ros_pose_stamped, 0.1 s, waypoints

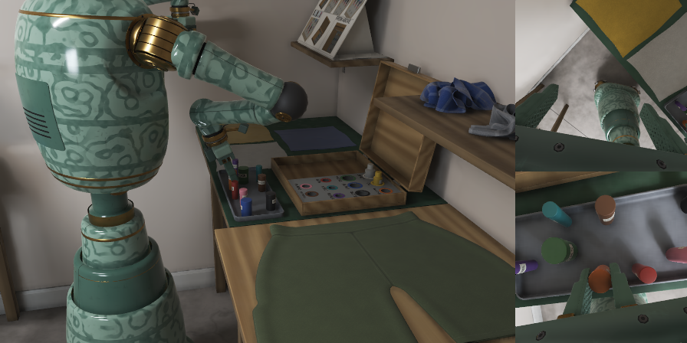R 298 -187 51, 30 -17 -94, -50 -87 0, 24. L 492 269 339, 0 0 -100, 0 -100 0, 110. Base. Camera -628 -1202 630, 66 65 -38, 70 -71 -1
right_pose: {position: {x: 0.2979, y: -0.1872, z: 0.0507}, orientation: {x: 0.951, y: -0.253, z: 0.169, w: 0.044}}
right_gripper: {position: 0.0241}
left_pose: {position: {x: 0.4922, y: 0.2694, z: 0.3393}, orientation: {x: 1.000, y: 0.001, z: 0.000, w: 0.000}}
left_gripper: {position: 0.1100}
base: {forward: 0.0000, left: 0.0000, turn_left: 0.000}

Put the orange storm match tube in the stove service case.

right_pose: {position: {x: 0.3028, y: -0.1909, z: 0.0905}, orientation: {x: 0.951, y: -0.252, z: 0.173, w: 0.042}}
right_gripper: {position: 0.0214}
left_pose: {position: {x: 0.4922, y: 0.2695, z: 0.3394}, orientation: {x: 1.000, y: 0.001, z: 0.000, w: 0.000}}
base: {forward: 0.0003, left: 0.0001, turn_left: 0.001}
